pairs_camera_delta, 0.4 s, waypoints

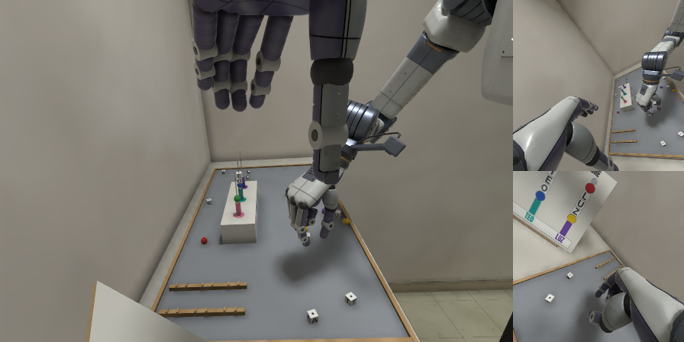R 109 120 480, 10 94 32, -89 23 -39, 13, tips 15 27 124, 15 67 126, 6 43 74, -10 40 66, -21 40 59. L 19 -37 199, -4 80 59, 41 56 -72, 96, tips 15 12 123, 21 -106 124, 4 -106 125, -13 -107 122, -28 -104 102. Base. Camera 408, -7 -92 -39

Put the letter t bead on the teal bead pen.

R: position x=+48 y=+57 z=-48 rotation rx=-0.3 ry=-4.9 rz=-2.1 grip=-1 thumb thumb_x=+0 thumb_y=+0 thumb_z=+0 index index_x=+0 index_y=+1 index_z=+0 middle middle_x=+0 middle_y=+0 middle_z=+0 ring ring_x=+0 ring_y=+0 ring_z=+0 little little_x=+0 little_y=+0 little_z=+0 | L: position x=+0 y=+0 z=+0 | base forward=+0 left=+0 turn_left=+0.0
